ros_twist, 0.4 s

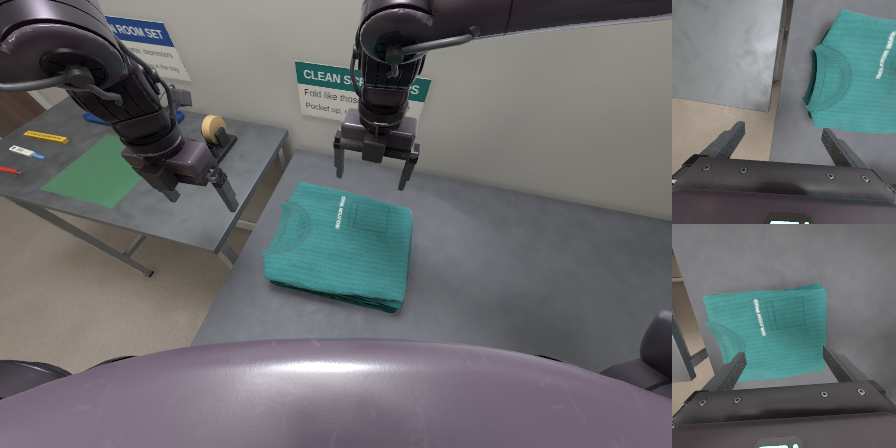R 451 -66 262, 0 0 -100, -27 -96 0, 110. L 403 248 252, 1 0 -100, -19 -98 0, 110. Base. Head 0 57. Camera 125 1 603, 54 0 -84, 0 -100 0

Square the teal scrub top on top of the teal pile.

finished: true
